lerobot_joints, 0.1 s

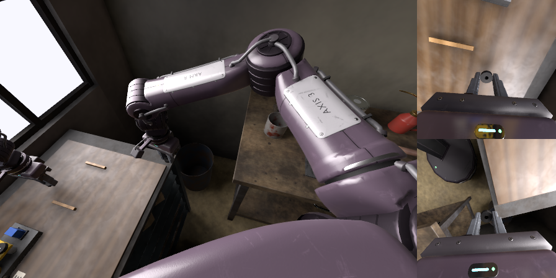R joints 100 5 -113 82 -70 13 -148, 487 16 128, -1 0 -100, 71 71 0, 26. L joints 84 45 -107 45 -71 12 65, 573 467 57, 0 0 -100, 47 88 0, 28. Torso joints 837. Base. Camera 129 -21 661, 58 -20 -79, -32 -95 0
{"right_j1.pos": 100.1, "right_j2.pos": 5.4, "right_j3.pos": -112.5, "right_j4.pos": 82.5, "right_j5.pos": -69.8, "right_j6.pos": 12.8, "right_j7.pos": -147.6, "right_grip.pos": 24, "left_j1.pos": 83.9, "left_j2.pos": 44.8, "left_j3.pos": -107.3, "left_j4.pos": 45.0, "left_j5.pos": -71.0, "left_j6.pos": 11.6, "left_j7.pos": 65.0, "left_grip.pos": 25, "t1.pos": 837.2, "forward.pos": 0.0, "left.pos": 0.0, "turn_left.pos": 0.0}

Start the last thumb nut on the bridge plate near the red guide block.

{"right_j1.pos": 100.7, "right_j2.pos": 1.8, "right_j3.pos": -112.6, "right_j4.pos": 79.4, "right_j5.pos": -70.1, "right_j6.pos": 14.1, "right_j7.pos": -150.0, "right_grip.pos": 0, "left_j1.pos": 84.3, "left_j2.pos": 44.6, "left_j3.pos": -102.6, "left_j4.pos": 51.5, "left_j5.pos": -74.1, "left_j6.pos": 6.8, "left_j7.pos": 79.0, "left_grip.pos": 0, "t1.pos": 837.3, "forward.pos": 0.0, "left.pos": 0.0, "turn_left.pos": 0.0}
